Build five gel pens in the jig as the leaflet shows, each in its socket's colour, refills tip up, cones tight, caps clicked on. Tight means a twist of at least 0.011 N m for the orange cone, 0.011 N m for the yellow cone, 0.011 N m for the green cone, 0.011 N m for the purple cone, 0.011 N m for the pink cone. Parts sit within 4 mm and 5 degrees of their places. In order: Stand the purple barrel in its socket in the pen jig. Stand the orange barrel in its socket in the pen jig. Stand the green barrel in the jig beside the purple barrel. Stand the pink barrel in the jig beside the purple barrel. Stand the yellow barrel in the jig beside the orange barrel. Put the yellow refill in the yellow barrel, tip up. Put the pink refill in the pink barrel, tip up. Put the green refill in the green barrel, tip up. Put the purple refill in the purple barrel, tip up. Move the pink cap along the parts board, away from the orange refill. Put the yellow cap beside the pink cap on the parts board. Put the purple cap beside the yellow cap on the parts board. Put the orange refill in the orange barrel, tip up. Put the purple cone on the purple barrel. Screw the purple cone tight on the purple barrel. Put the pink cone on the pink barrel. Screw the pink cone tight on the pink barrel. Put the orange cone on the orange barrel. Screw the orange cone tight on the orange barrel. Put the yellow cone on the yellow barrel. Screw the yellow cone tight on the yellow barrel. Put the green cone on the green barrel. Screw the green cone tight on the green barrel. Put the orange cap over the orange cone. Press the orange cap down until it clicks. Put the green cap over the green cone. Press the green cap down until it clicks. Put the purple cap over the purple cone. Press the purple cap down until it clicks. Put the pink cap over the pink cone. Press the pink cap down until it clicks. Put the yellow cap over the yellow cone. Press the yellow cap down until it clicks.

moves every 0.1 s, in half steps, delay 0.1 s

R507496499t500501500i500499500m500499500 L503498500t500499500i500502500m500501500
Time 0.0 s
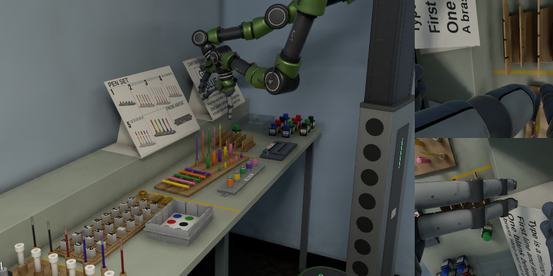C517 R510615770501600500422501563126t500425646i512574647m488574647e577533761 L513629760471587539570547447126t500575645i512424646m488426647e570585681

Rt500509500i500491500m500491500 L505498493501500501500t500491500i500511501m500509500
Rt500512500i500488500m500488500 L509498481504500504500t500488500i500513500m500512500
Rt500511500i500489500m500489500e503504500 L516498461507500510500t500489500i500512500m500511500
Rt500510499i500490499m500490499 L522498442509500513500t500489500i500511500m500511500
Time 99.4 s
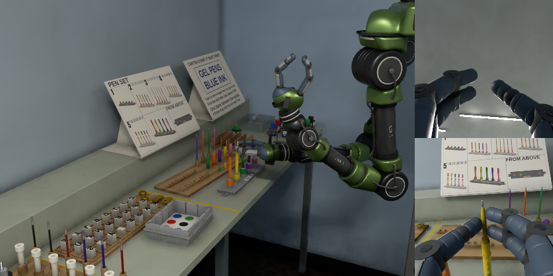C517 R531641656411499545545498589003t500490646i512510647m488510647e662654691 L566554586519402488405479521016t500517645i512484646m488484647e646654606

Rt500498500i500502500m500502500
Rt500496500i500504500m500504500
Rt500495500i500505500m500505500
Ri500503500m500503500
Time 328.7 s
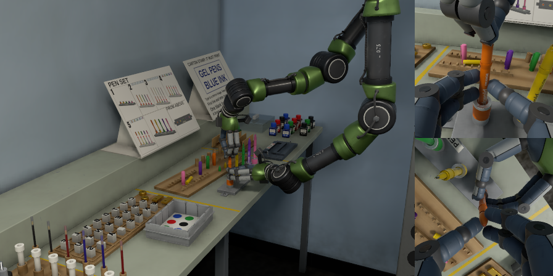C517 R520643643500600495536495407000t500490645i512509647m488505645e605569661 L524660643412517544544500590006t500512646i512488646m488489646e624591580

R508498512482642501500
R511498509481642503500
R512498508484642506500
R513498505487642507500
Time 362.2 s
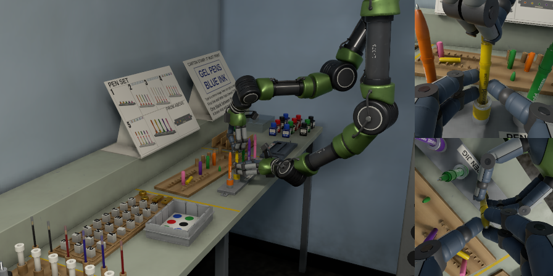C517 R527643657500600497538497408000t500491645i512509646m488505646e618579669 L530660656412517544544500590007t500512645i512488646m488489647e622591578

R505500512475642499500
R508500512467642506500
R512500510465640513500
R517502506471640519500
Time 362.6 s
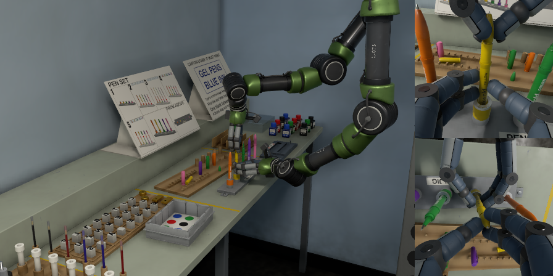C517 R528643658491598485459482411000t500491645i512509646m488505646e609574670 L530660656412517544544500590007t500512645i512488646m488489647e622591578

R517502504478642520500
R516502499487644515500
R513500496493644507500
R510500493496644493500
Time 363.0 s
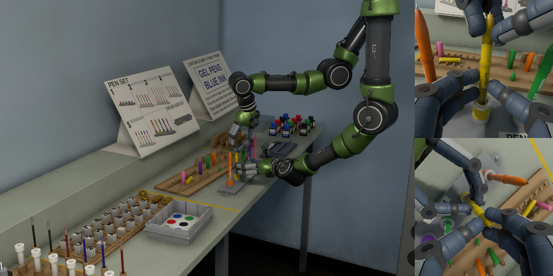C517 R529643658468594490410467471000t500492645i512509647m488505646e616579674 L530660656412517544544500590007t500512645i512488646m488489647e622591578

R506498492495644480500
R502498493490642471500
R500498494482640468500
R500498497474638472500
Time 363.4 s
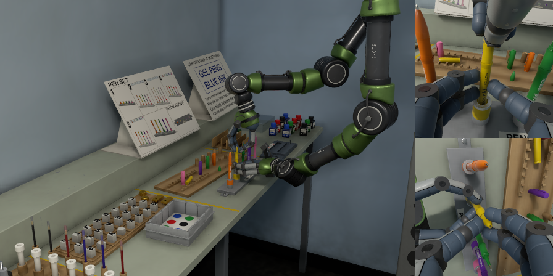C517 R530643657476597510412474539000t500492645i512510647m488505646e613577674 L530660656412517544544500590007t500512645i512488646m488489647e622591578

R500498497468638477500
R501498499471640486500
R503498497478642493500
R502498496486644499500
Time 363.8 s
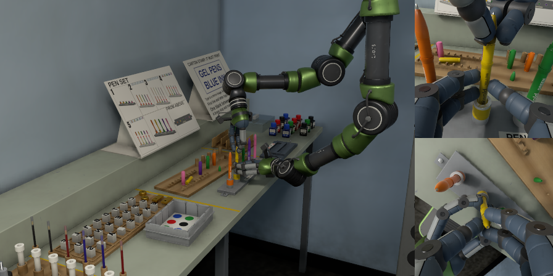C517 R530643657499600504476496597000t500492645i512509647m488505646e611576678 L530660656412517544544500590007t500512645i512488646m488489647e622591578

R500498494493644501500
R497500494497644503500
R497500494500642503500
R497500497498628504500
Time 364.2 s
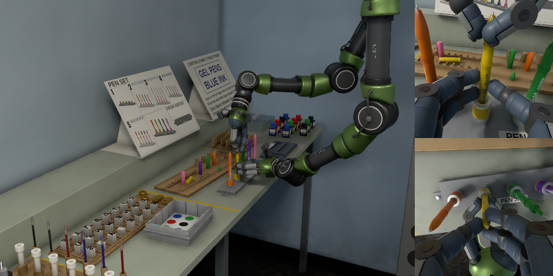C517 R529643656502600500557499582000t500492645i512509646m488505646e623583679 L531660656412517544544500590007t500512645i512488646m488489647e622591578

R499500499498608504500
R500500500498570504500
hold
hold
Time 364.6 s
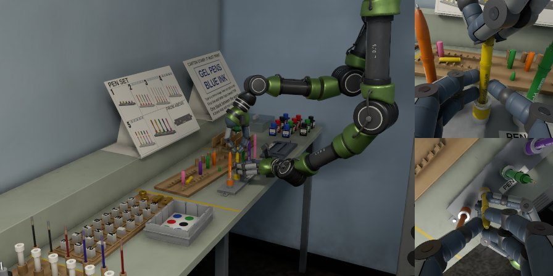C517 R529643656500600499592500538000t500492645i512509646m488505646e630586678 L531660656412517544544500590007t500512645i512488646m488489647e622591578

hold
hold
R503500500503500500500t500501500i500497499 Lt500496499i500503499m500504498
Ri500499500
Rt500499500i500501500m500501500
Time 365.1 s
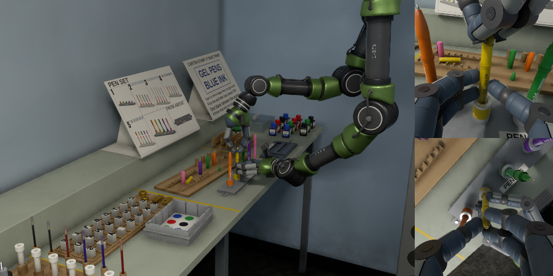C517 R529643656500600499593501536000t500492645i512509646m488505646e630586677 L531660656412517544544500590007t500512645i512488646m488489647e622591578

Rt500498500i500502500m500503500
Rt500497500i500504500m500504500
Rt500496500i500505500m500505500
Rt500493500i500508500m500509501
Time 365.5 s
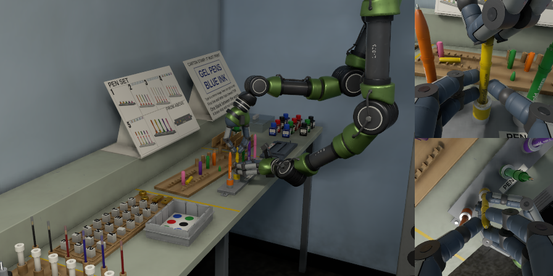C517 R529643656500600500593500536002t500489646i512511646m488506646e630586677 L531660656412517544544500590007t500512646i512488646m488489646e622591578

Rm500508501
Ri500502500
Rm500503500
Rm500502500
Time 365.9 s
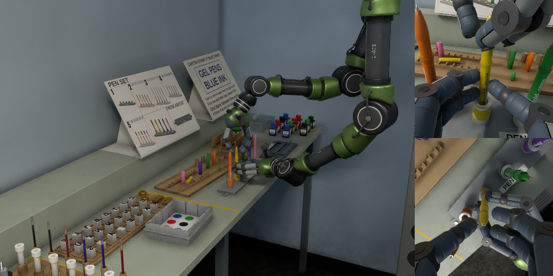C517 R529643655500600500593500536016t500483646i512518646m488515647e630586677 L530660656412517544544500590007t500512646i512488646m488489646e622591578

R504502502501494501500
R507504502503484500500
R507502502503460500500
R506500500501432499500
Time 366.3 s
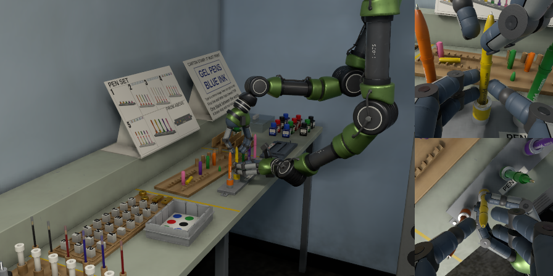C517 R529643656500600501591500541017t500483646i512517646m488516647e631586677 L530660656412517544544500590007t500512646i512488646m488489646e622591578

R504498502501400499500
R506498503500378497500
R504496504499364499500
R504496504499358499500
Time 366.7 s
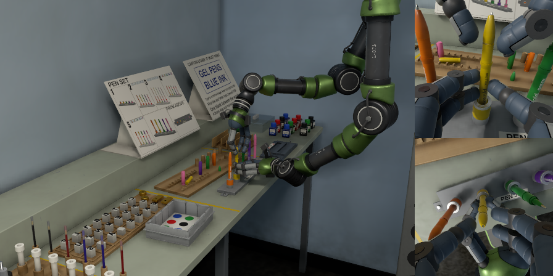C517 R530644656501600503555497584017t500483646i512517646m488517647e626584679 L530660656412517544544500590007t500512646i512488646m488489646e622591578

R503496506499356499500
R503498506500356497500
R503498506507358499500
R504498504517358506500
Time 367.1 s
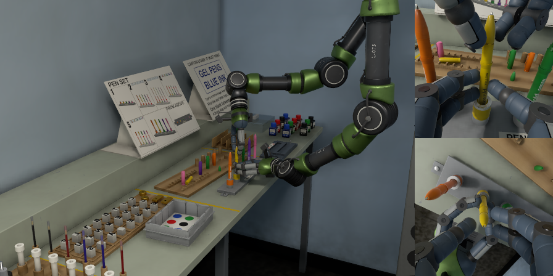C517 R530644657499600503475497597017t500483646i512517646m488517647e614578679 L530660656412517544544500590007t500512646i512488646m488489646e622591578

R506496503525360518500
R507498502527362527500
R506498503523364534500
R505500506515364535500
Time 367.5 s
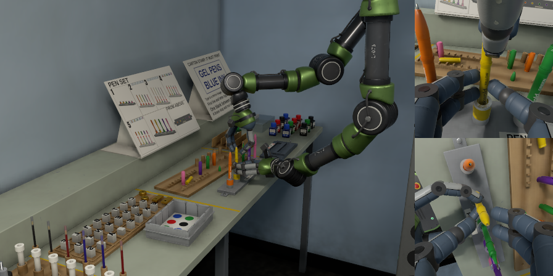C517 R530644658482598509414480547017t500483646i512516646m488517647e609575675 L530660656412517544544500590007t500512646i512488646m488489646e622591578

R502500509507362523500
R498500507504360507500
R493498504508360488500
R489498500515360475500
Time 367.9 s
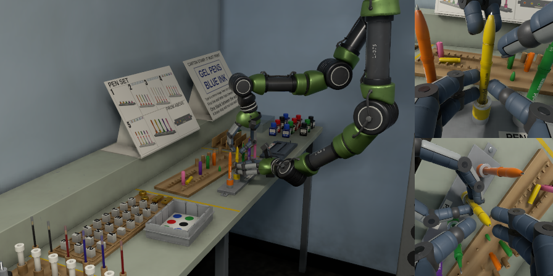C517 R529644659469595491410468471017t500483646i512516646m488517647e616579674 L531659656412517544544500590007t500512646i512488646m488489646e622591578

R490496495527362470500 L500500500
R492496491535364470500
R496496490536364480500
R500496489533362489500
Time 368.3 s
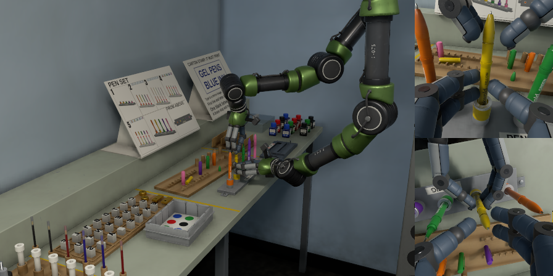C517 R527644658494599491456489411017t500483646i512516646m488517647e607572670 L530660656412517544544500590007t500512646i512488646m488489646e622591578

R503498492521360497500
R505498493511358500500
R504498496503356500500
R506498495500356500500
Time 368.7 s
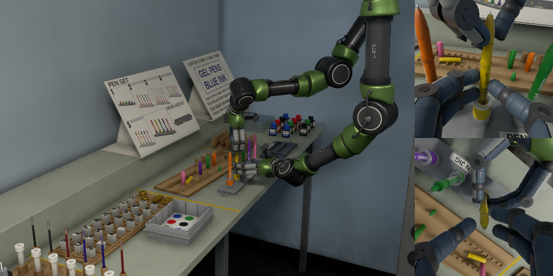C517 R527643657501600500525500403017t500483646i512516646m488517647e613576667 L530660656412517544544500590007t500512646i512488646m488489646e622591578

R506498495500356500500
R507500496499360501500
R507500496498374504500
R509500498497394503500
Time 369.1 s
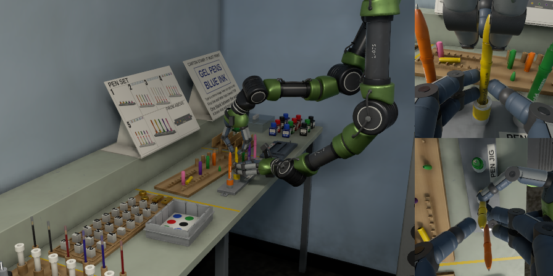C517 R528643656502600502589499454017t500483646i512516646m488517647e625583672 L530660656412517544544500590007t500512646i512488646m488489646e622591578

R506498497497430503500
hold
hold
R503500500499498501500
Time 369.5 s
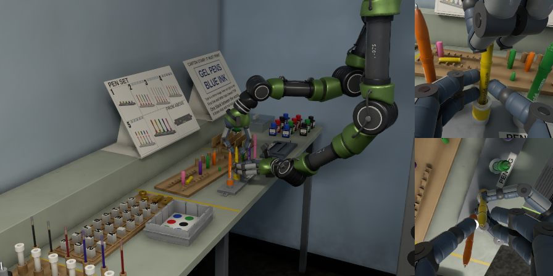C517 R529643656500600502600500501017t500483646i512516646m488517647e630586675 L530660656412517544544500590007t500512646i512488646m488489646e622591578

hold
Lt500495498i500502500m500503499
Rt500505500i500495500m500495500
R501498501497500500500
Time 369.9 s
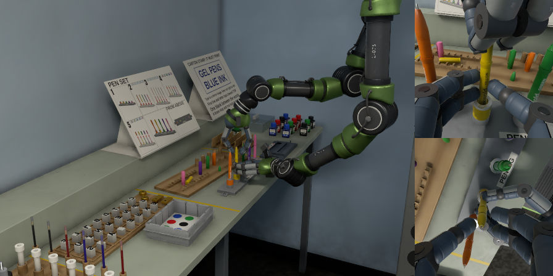C517 R529644656500600501600500502017t500483646i512516646m488517647e630586675 L530660656412517544544500590007t500512646i512488647m488489646e622591578

Rt500505500m500495500
Rt500505500i500495500m500495500
Rt500505500i500495500m500495500
Rt500501500i500495500m500495500
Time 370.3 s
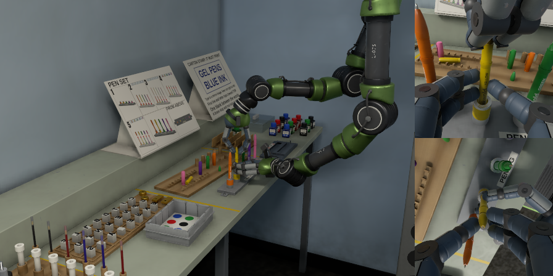C517 R528643656500600500600500502006t500488646i512511647m488511647e630586676 L530660656412517544544500590007t500512645i512488647m488489646e622591578

Ri500499500m500495500
Rt500504498i500498499m500499499
R501498501500516500500t500507497i500497498m500498498
R499498501500546500500
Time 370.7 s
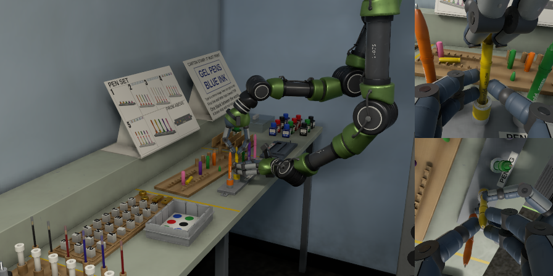C517 R528643656500600500600500501002t500489646i512510647m488506646e630586676 L530660656412517544544500590007t500512646i512488647m488489646e622591578

R497498503500582500500i500496498
R497498503500612500500t500504499i500495498
R496496504500632500500
R496496504501642501500
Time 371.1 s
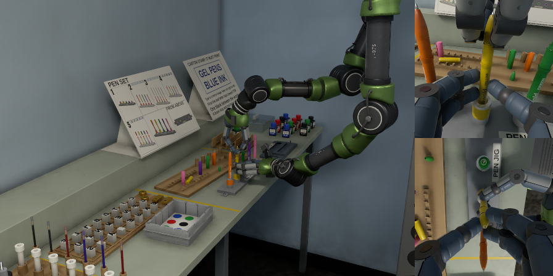C517 R528644656501600499590499455000t500491645i512510647m488505645e627584673 L531660656412517544544500590007t500512646i512488647m488489646e622591578

R497496506501646501500
R498498507503646500500
R500498508496644498500 Li500503499
R504498510487642498500
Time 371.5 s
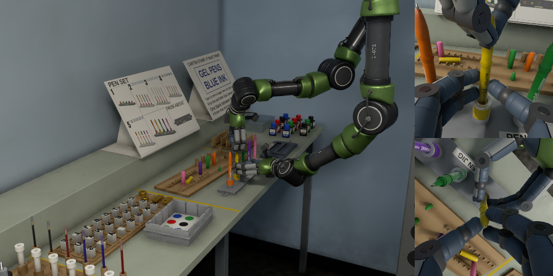C517 R527644657500600499526499404000t500491645i512510647m488505645e616578668 L530660656412517544544500590006t500512646i512488647m488489646e622591578

R507498510476640503500
R511498512467638511500
R514498512465638521500
R517500509468638527500
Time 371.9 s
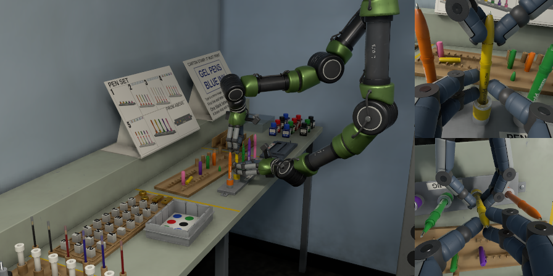C517 R528644658490599488448484416000t500491645i512511647m488505645e607572669 L530660656412517544544500590006t500512645i512488647m488489646e622591578

R517500504479638525500
R514500498488640516500
R509498495496642501500
R506498495497642481500
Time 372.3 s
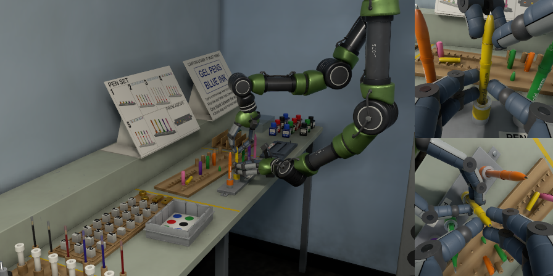C517 R529644658468594494407467481000t500491645i512511647m488505645e615578674 L530660656412517544544500590006t500512645i512488647m488489646e622591578

R502496496490640468500
R500496497483638461500
R501496499476636465500
R503496500471638472500
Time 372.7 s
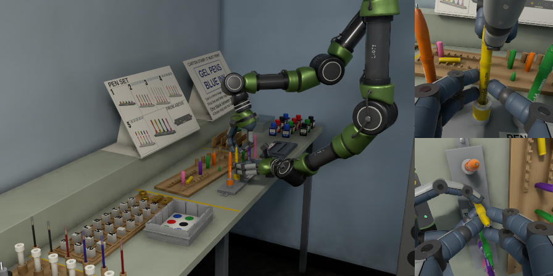C517 R529644658487599509420484557000t500491645i512511647m488505645e609575675 L530660656412517544544500590006t500512645i512488647m488489646e622591578

R504498499475640485500
R504498496483644494500
R503498494493644498500
R502498493497646500500
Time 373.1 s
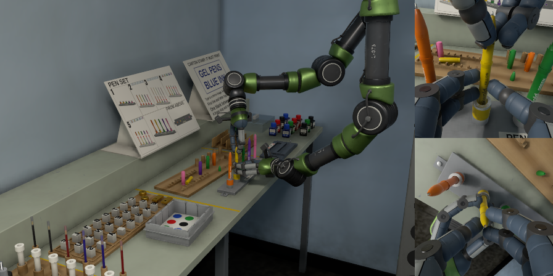C517 R530643657500600501487499599000t500491645i512511647m488505645e611577680 L530660656412517544544500590006t500512645i512488647m488489646e622591578

R499498493500646503500
R497500494500646503500
R496500496501636504500
R499500499501620504500
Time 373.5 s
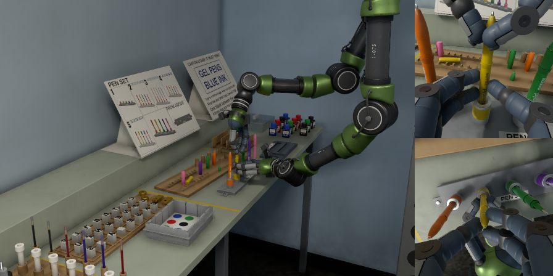C517 R530644656502600500565499576000t500491645i512511647m488505645e625584679 L530660656412517544544500590006t500512645i512488647m488489646e622591578

R497498500503588506500
R500500500501552504500
R500498503501522504500
R501500501
